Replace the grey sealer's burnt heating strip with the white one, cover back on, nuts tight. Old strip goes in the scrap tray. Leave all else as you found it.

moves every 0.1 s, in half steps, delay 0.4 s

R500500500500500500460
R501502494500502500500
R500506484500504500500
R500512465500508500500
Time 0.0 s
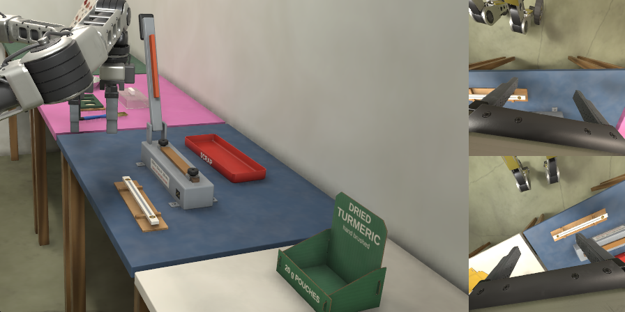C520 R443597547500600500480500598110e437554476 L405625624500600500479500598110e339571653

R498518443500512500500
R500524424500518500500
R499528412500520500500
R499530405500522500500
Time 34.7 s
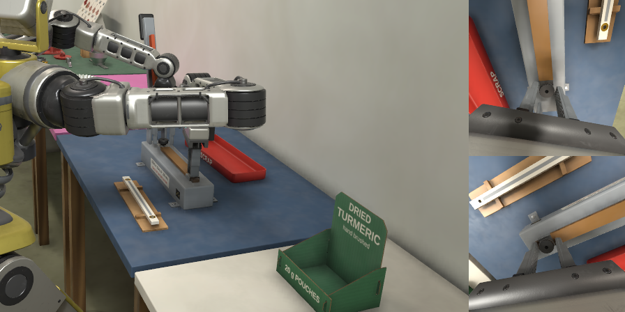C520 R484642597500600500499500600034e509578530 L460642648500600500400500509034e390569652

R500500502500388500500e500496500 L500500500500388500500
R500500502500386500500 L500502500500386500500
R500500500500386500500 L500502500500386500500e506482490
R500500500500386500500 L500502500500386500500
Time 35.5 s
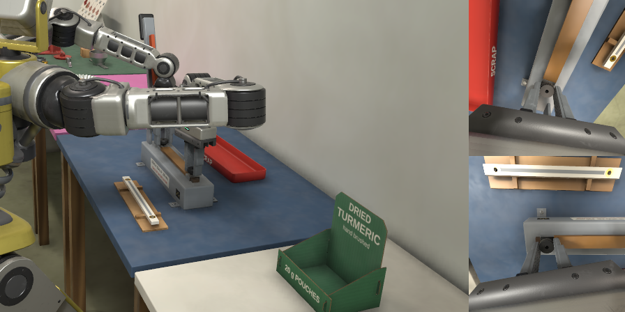C520 R484642597500600500423500564026e509578530 L460642648500600500429500430027e391565650

R500500500500612500500e500496500 L500500500500612500500
R500500500500614500500 L500502502500612500500
R500500502500614500500 L500500502500614500500e498514507
R500502500500614500500 L500500500500614500500
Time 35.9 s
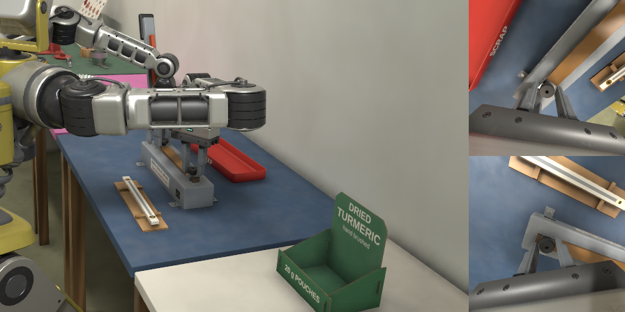C520 R484642597500600500425500566033e509579530 L460642648500600500427500432034e391566650

R500500500500598500490e500496500 L500498500500598500490
R500500500500520500500 L500500500500520500500
R500500502502436500500 L500500500500436500500e503490495
R500500502502394500500 L500500500500394500500
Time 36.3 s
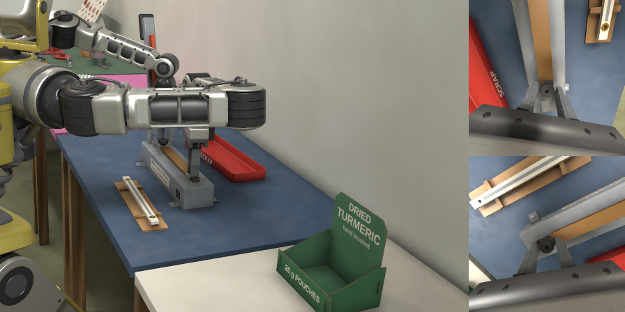C520 R484642597500600500499500600033e509578530 L460642648500600500400500509034e390570652

R500500502500386500500e500498500 L500500500500388500500e504486493
R500500500500386500500 L500500500500388500500
R500500500500386500500 L500500500500386500500e506482490
R500500500500386500500 L500500500500386500500
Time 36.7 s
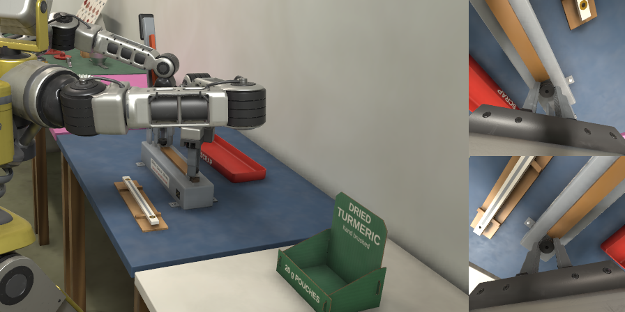C520 R484642597500600500496500600027e509578530 L460642648500600500400500506027e390569652

R500500500500402500510 L500500500500402500510
R500500500500480500507 L500500500500480500507
R500500500500564500500e499494502 L500500500500564500500e499504502
R500500500500606500500 L500500500500604500500
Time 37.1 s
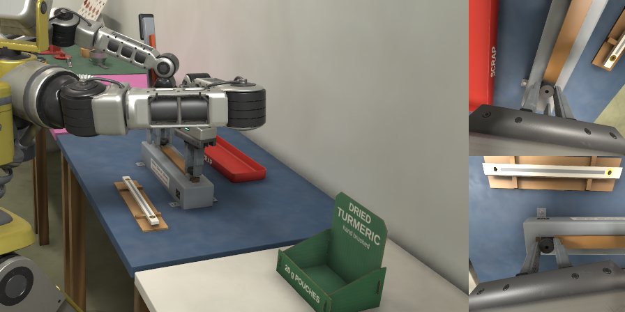C520 R484642597500600500423500564027e509578530 L460642648500600500429500430027e391565650

R500498502500612500500 L500500500500612500500
R500500500500612500500 L500500502500614500500e498514507
R500500500500614500500 L500500502500614500500
R500500500500614500500e500494500 L500500500500612500500
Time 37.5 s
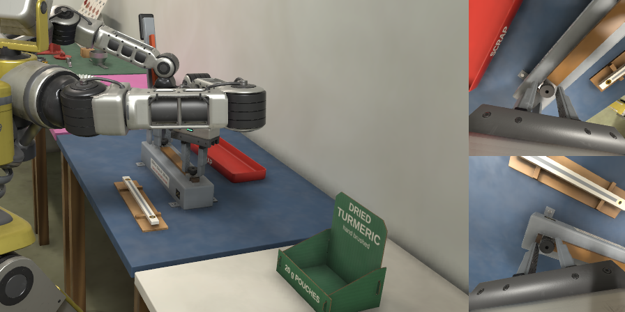C520 R484642597500600500425500566034e509578530 L460642648500600500427500432037e391566651

R500500500500598500490 L500500500500596500490
R498500500500520500500 L500500500500520500500
R500500500500436500500 L500500500500438500500e503490495
R500500502500394502500 L500500500500396500500
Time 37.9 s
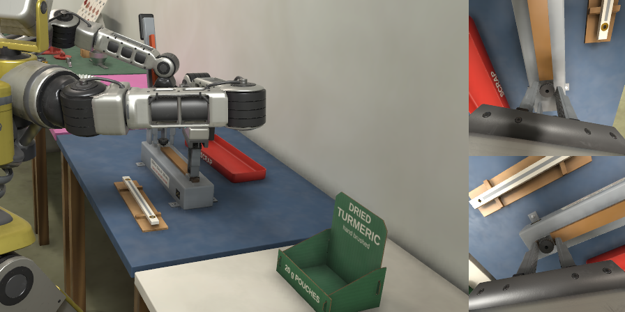C520 R484642597500600500499500600034e509578530 L460642648500600500400500509034e390570652

R500500502500386502500e501498496 L500500500500386500500
R500500502500388500500 L500500500500386500500
R500500502502388500500 L500500500500388500500e506482490
R500500502502386500500 L500500500500388500500
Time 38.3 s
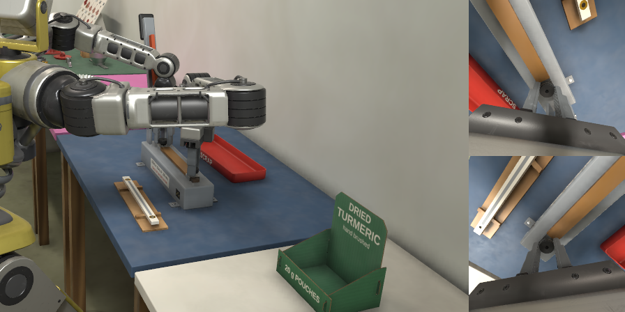C520 R484642597500600500496500600026e509578530 L460642648500600500400500506027e390569652

R500500502500394500500 L502500500500394500500
R500500500500432500500 L502500500500432500500
hold
L502500500500496500500
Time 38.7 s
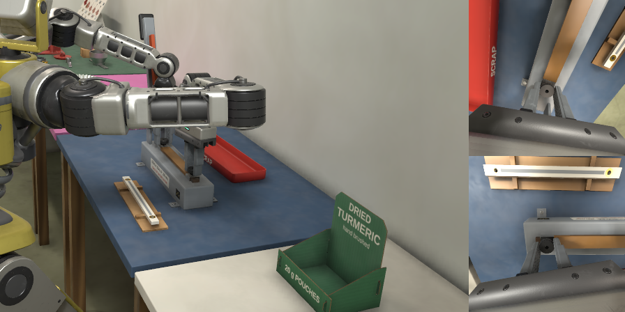C520 R484642597500600500423500564026e509578530 L460642648500600500429500430027e391565650

R500500500500500500500
hold
R500500500500508500507 L502500500500510500507
R500500500500546500500e499492502 L502500500500548500500e499504502
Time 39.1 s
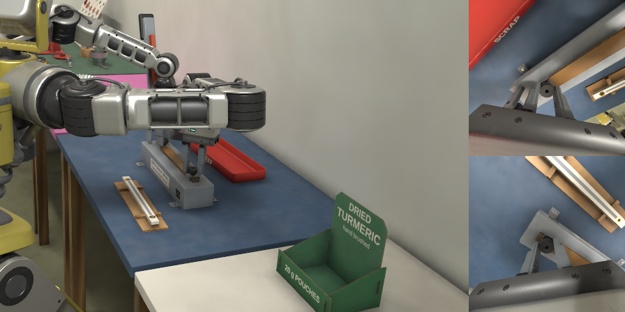C520 R484642597500600500404500529026e509579530 L460641648500600500462500407027e391565650

R500500500500588500500 L500500500500588500500
R500500502500610500500 L499500502500608500500e496512507
R500502500500614500500 L500502500500614500500
R500500500500612500500 L500500500500614500500
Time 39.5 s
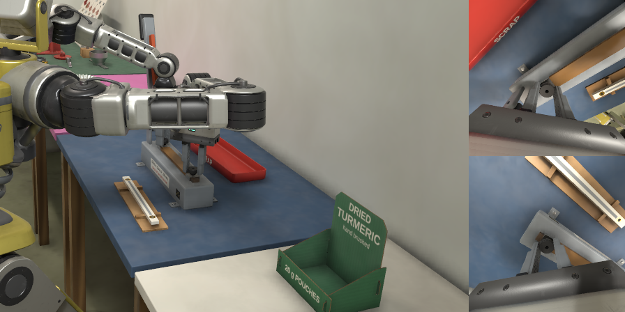C520 R484642597500600500406500534033e509578530 L460641648500600500456500410034e391565650

R500500500500612500500e500494500 L500500500500612500500e496514507
R500500500500614500500 L500500500500612500500
R500500500500598500490 L500500500500598500490e499506502
R500500500500520500500 L500500500500520500500
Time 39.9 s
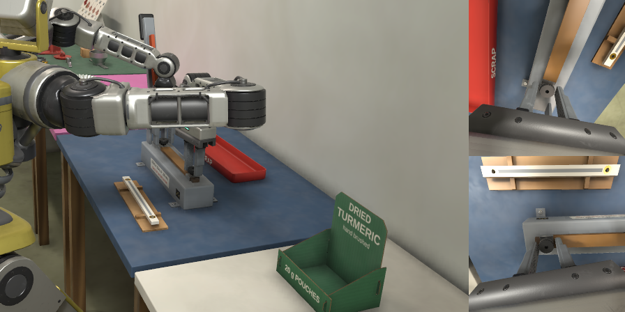C520 R484642597500600500459500591033e509578530 L460642648500600500405500468034e390569652

R500498500500436500500 L500500502500436500500
R500498502500396500500e500496500 L500500502500396500500e503488495
R500498502500388500500 L500500502500388500500
R500498502500386500500 L500500502500386500500e504484493
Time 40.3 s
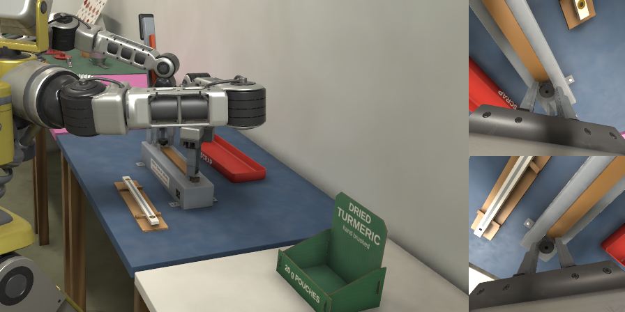C520 R484642597500600500528500596026e509578530 L460642648500600500407500538027e390570652

R500498502500386500500 L500500502500386500500
R500498502500386500500 L500500502500386500500
R500498502500402500507 L500500502500402500510e504484491
R500498502500480502500e500494498 L500500502500480500507
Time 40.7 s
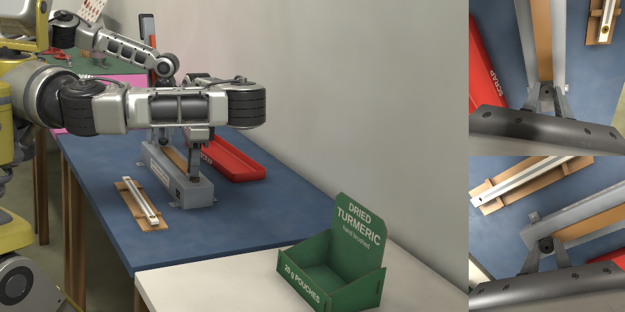C520 R484642597500600500456500590026e509578530 L460642648500600500406500465027e390567651

R500500500500564500500 L500500500500564500500
R500500500500604500500 L500500498500606500500
R500500500500612500500 L498500500500612500500e498512507
R500500500500614500500 L500500500500612500500
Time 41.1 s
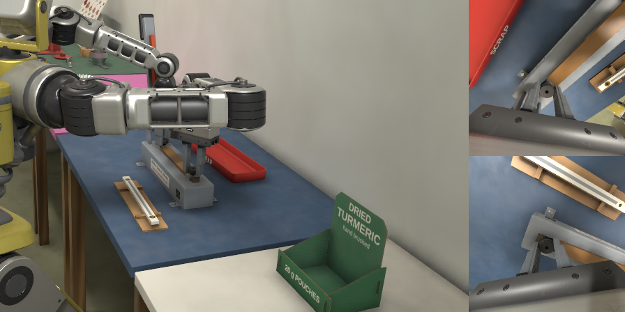C520 R484641597500600500408500539033e509578530 L460641648500600500453500412037e391565650

R500502498500614500500 L500500500500614500500
R500502500500612500500e500494500 L500502500500614500500e497512505
R500500500500598500490 L500500500500598500490
R500498500500520500500 L500500498500520500500
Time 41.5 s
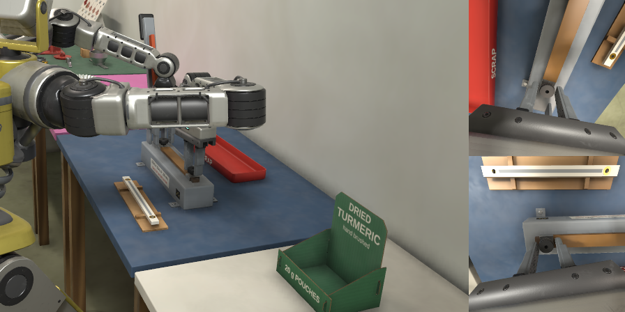C520 R484641597500600500458500591033e509578530 L460641648500600500405500467034e390568652

R500500502500436500500 L500500500500436500500
R500500502500396500500 L500500500500394500500e506484492
R500498502502388500500 L500500500500388500500
R500500502500386502500e500500500 L500500500500388500500
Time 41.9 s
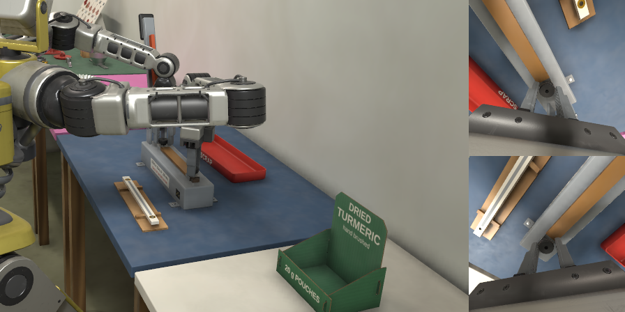C520 R484642597500600500528500596027e509578530 L460642648500600500407500538027e390570652

R500500502500386500500 L500500500500386500500
R500500502500386500500 L500500500500386500500
R500500500500402500510 L502500500500402500510e506484490
R500500500500480500507 L502500500500480500507
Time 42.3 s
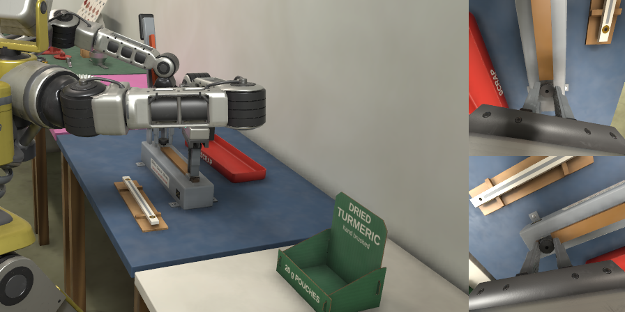C520 R484642597500600500456500590027e509578530 L460642648500600500406500465027e390567651

R500500500500564500500e500496500 L500500500500564500500
R500500500500604500500 L498500500500604500500
R500498500500612500500 L498500500500612500500
R500500500500614500500e500494500 L500500500500614500500e499514504
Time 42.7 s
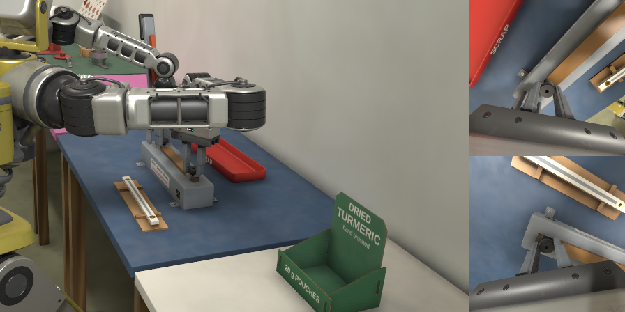C520 R484641597500600500408500539037e509579530 L460641648500600500452500412037e391565650

R500500500500614500500 L500500500500614500500
R500500500500612500500 L502498500500612500500
R500500500500598500490 L500500500500596500490e501510504
R500500500500520500500 L500500502500520500500
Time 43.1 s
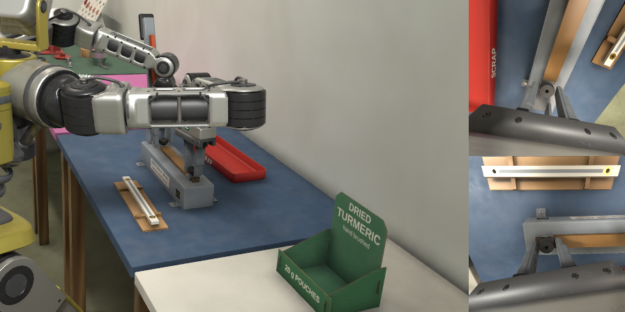C520 R484641597500600500458500591034e509578530 L460642648500600500405500468034e390569652

R500498502502436500500 L500498502500438500500
R500498502502396500500 L500498500500396500500e504484493
R500496502500388500500e500496500 L500498500500386500500
R500496502500386500500 L500496500500386500500
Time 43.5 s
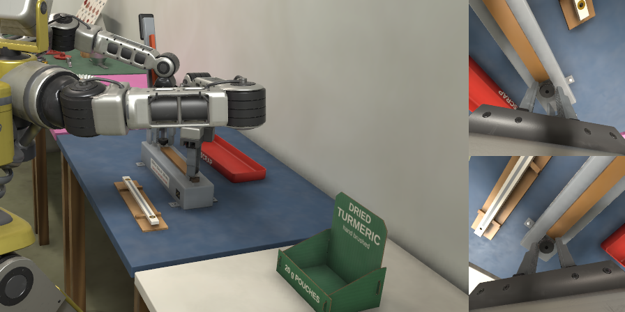C520 R484641597500600499526501597026e509578530 L460641648500600500406500535034e390571653

R500498500500386500500 L500496500500386500500
R500498500500388500500 L500498500500388502500e506484490
R500498500500394500500 L500498500500396502500
R500498500500432500500 L500498500502432500500
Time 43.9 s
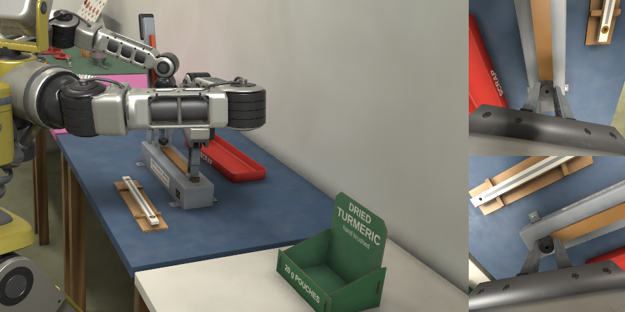C520 R484641597500600500456500590026e509578530 L460641648500600500406500465027e390567651

R500498500 L500498500
hold
hold
R500500500500500500500
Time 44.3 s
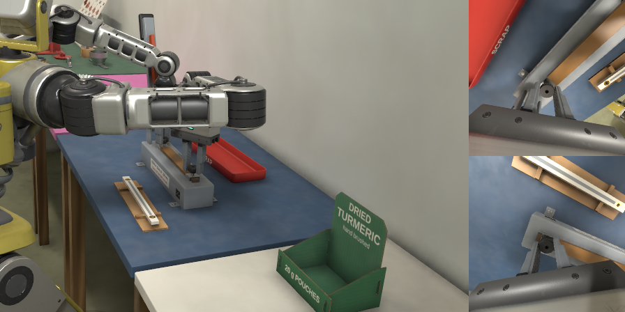C520 R484640597500600500405500533026e509578530 L460640648500600500458500409027e391564650

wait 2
R500488500500506500500 L498490500498504500500
R501478496500512500500 L496480499498510500500
R509478477500520500500 L477476491500520500500
R519484458500528500500e497492447 L456482480500528500500e463468515
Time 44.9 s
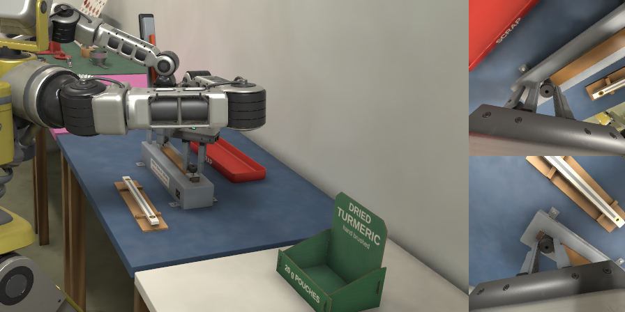C520 R484640597500600500404500528026e509578530 L460640648500600500462500408027e391564650

R529490441500534500500 L436490473500532500500e449466521
R532498430500536500500 L424500469500534500500e442472525
R533502426500536500500 L426510469500534500500e446482524
R532504428500534500500 L433516471500534500500e457490519
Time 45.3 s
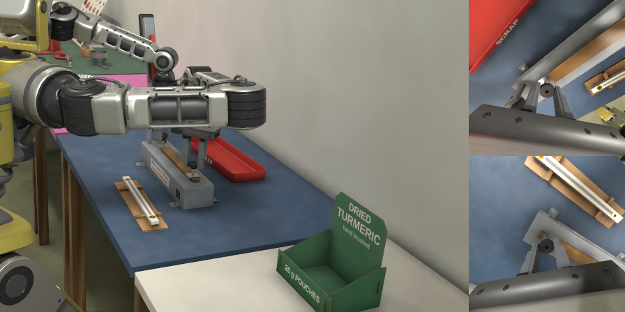C520 R485637594500600500408500539026e509577524 L457637646500600500452500412027e386560652

R529510435500534500500 L447534476500536502500e473504515
R527520442498536500500 L463550484499536502500e489518513
R520536456498536500500 L482568492499534502500
R514550472500536500500 L493574498498532500500
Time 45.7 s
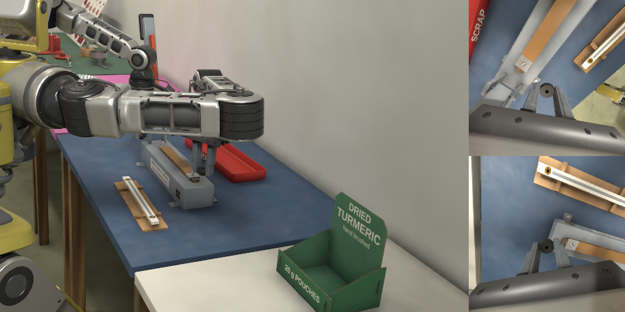C520 R492636579500600501421500562026e506579506 L442637640501600500432501427027e375556656

R507564486500536498500 L498566499500526500500
R502570493500534498500 L500550500500518500500
R501562498500526500500 L500536500
R500550500500518500500 L502524500500502498515
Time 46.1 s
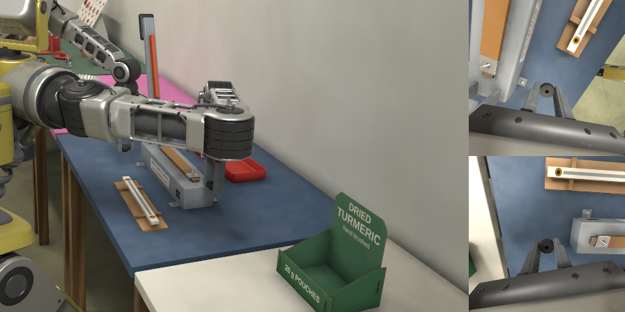C520 R497642568500600500440500580026e502583496 L435649637500600500415500447027e375562659

R498536500500510500500 L500512500
R500524502500504500515 L500504500
R500512502
R500504500
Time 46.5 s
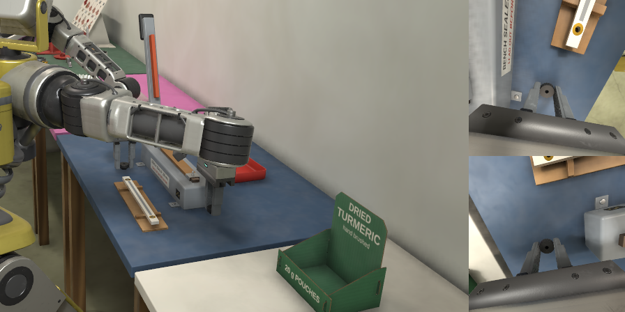C520 R498655567500600500460500592026e503585497 L435659637500600500410500457029e377567659

hold
hold
hold
R500490500 L500488500
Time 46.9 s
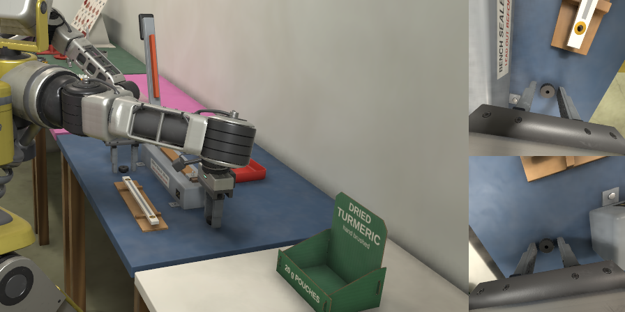C520 R498660567500600500463500593041e503586498 L435660637500600500410500457042e377568660

R500478500500502500494 L500472500
R500468500500510500500 L500446500e488464495
R500464500500520500500 L504424499
R500468500500528500500 L520414491
R500474500500532500500 L541420482
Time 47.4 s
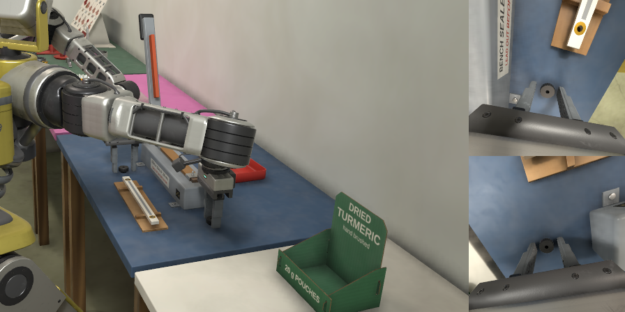C520 R498659567500600500463500593041e503585497 L435658637500600500410500457042e376566660

R500476500500534500500 L569446469
R500476500500534500500 L587472460
R502478500500536500500 L594492454e588512446
R502478500500536500500 L596500454
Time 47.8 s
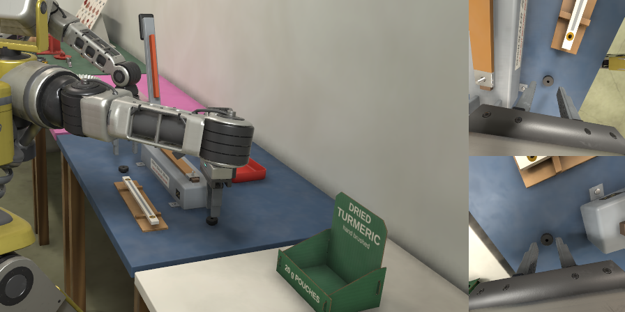C520 R498652567500600500478500598035e502585496 L438642635501600500410501457042e376558657

R500476500500534500500 L594504456
R500476500500534500500 L587510460
R500478500500534500500 L565522470
R500478500500534500500 L539536482
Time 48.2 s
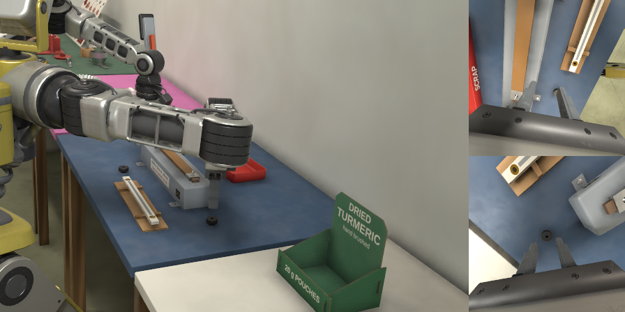C520 R498647567500600500505500600035e502584495 L456637627500600500410500457042e393560646

R499478502500534500500 L517538494
R500478502500532500500 L504530499
R500484500500524500500 L500516502
R500490500500514500500
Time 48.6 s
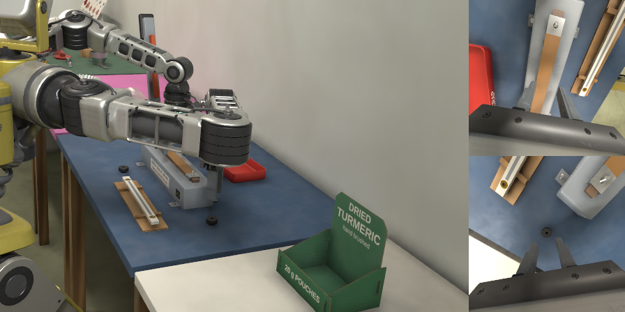C520 R498642567500600500530500595035e502583495 L472640619500600499410500457042e405569636

R500496500500506500500
L500500500
R500500500
hold
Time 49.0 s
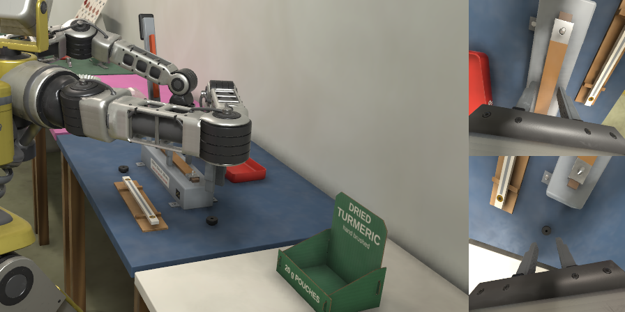C520 R498638567500600500549500587035e502583495 L474645619500600500410500457042e406571636

hold
L500500500500500502480
hold
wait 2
L500494500
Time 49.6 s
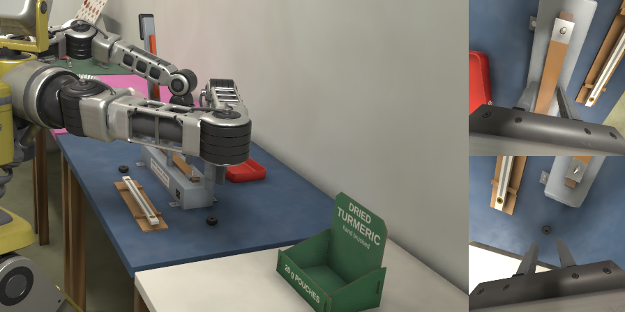C520 R498637567500600500550500587035e502583495 L474645619500600500410500457040e406571636

L500484500
L498466500e492474500
L496450499
L478450493
L447466484
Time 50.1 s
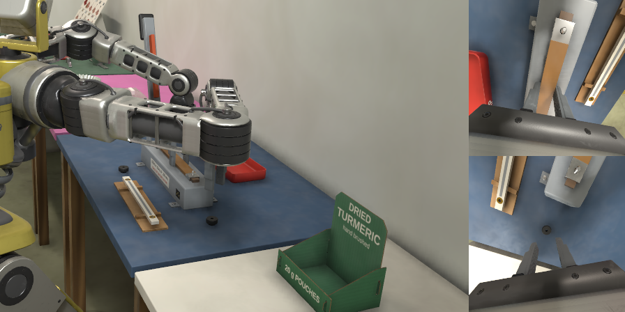C520 R498637567500600500550500587035e502583495 L474644619500600500410500457026e406571636

R496500507500502500500 L421480478
R490500519500506500500 L406486478e442450539
R483500539500512500500e518484541 L403490493e435454539
R472500562500518500500 L404490520e427464545
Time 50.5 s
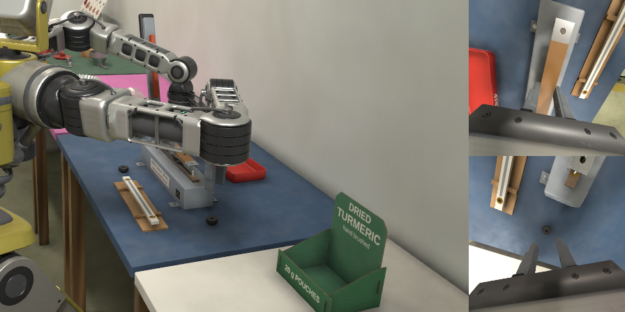C520 R498637567500600500550500587035e502583495 L470635618500600500410500457026e401563638

R463498583500524500500 L415490548e421476548
R455500595500528500500 L428492569
R453500602500530500500 L440494583
R453500602502530500500 L446494590
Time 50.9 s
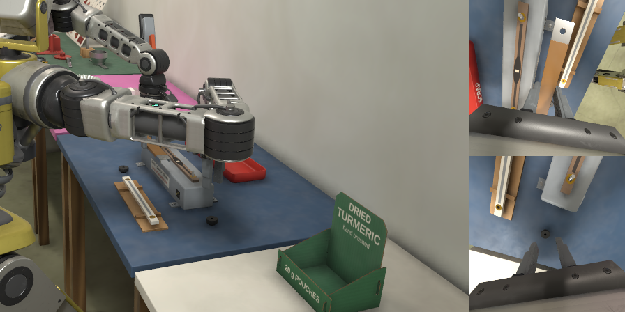C520 R495637573500600500556500583035e505580504 L451632615500600500410500457026e387553647

R453500602502530500500 L448494591
R453500602502530500500 L448492589e426504526
R453500602500530500500 L451492584e431504519
R454502598500530500500 L455494577e438506515
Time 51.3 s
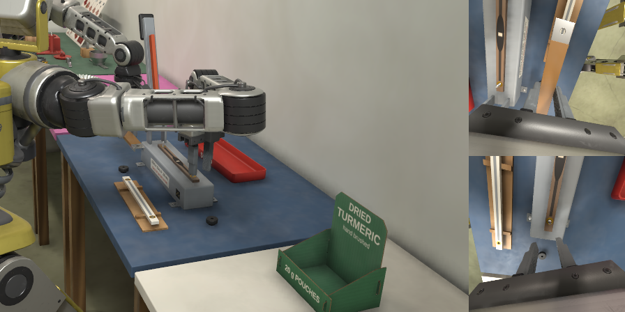C520 R486637594500600499572500570035e509576529 L436631630500600500410500457026e370552657

R462512581502524500500 L466496562
R475526556502516500500 L479496540
R489536530502508501500 L488498519
R497536511 L496498507
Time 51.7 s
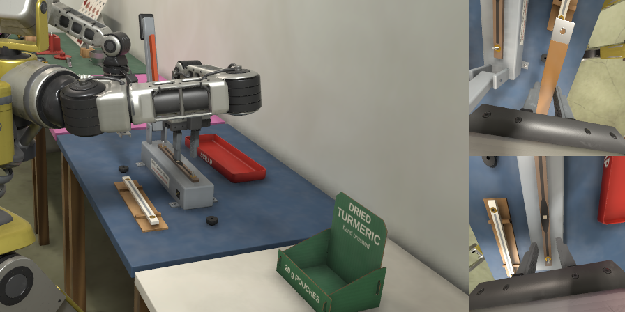C520 R475637615500600499585500552035e505575554 L424629648500600499410500457026e355554661

R500526500
hold
R500502500
L500500500
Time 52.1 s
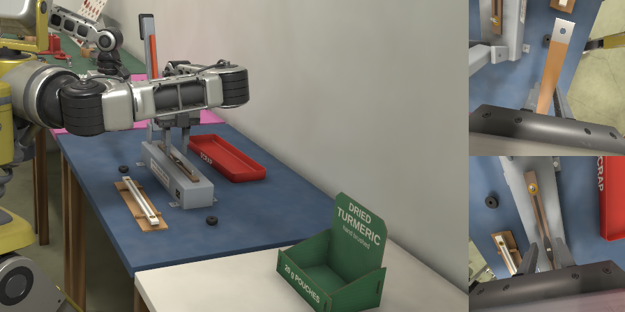C520 R470643626500600500590500543035e502578562 L420629656500600500410500457026e351555662

R500500500
hold
hold
R500500500500500500476
hold
